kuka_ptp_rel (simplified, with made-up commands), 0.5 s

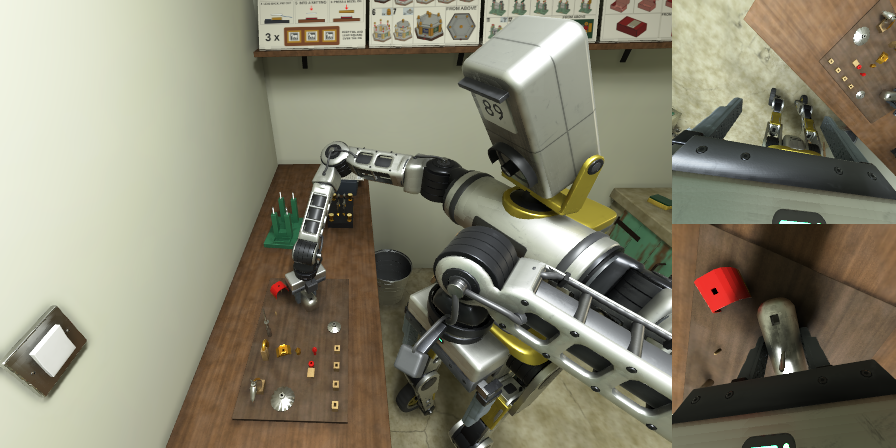R joints 89 62 -123 104 -108 63 135, 392 -357 32, 2 -16 -99, -100 -7 -1, 44. L joints 119 40 -91 107 117 -100 69, 379 140 378, 0 0 -100, 0 -100 0, 110. Torso joints 477. Base. Camera 596 275 809, -36 -71 -61, -88 47 -3

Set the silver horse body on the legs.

R: PTP_REL {A1 3.13, A2 2.96, A3 0.92, A4 3.41, A5 0.51, A6 3.81, A7 -2.05}
R: GRIP(37.9)
L: PTP_REL {A1 0.03, A2 0.02, A3 0.02, A4 0.08, A5 0.02, A6 0.01, A7 0.06}
